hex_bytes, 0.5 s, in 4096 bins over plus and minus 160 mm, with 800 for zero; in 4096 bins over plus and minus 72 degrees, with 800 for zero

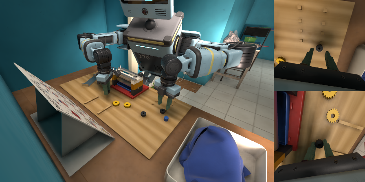R -164 420 627, 0 100 0, -21 0 -98, 26. L 140 405 493, 0 100 0, 66 0 -75, 39. Base. Camera 470, 1 55 83, 100 -2 0

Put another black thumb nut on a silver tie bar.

81F7692CF7F98015BEE68800800800800800800A56800800800
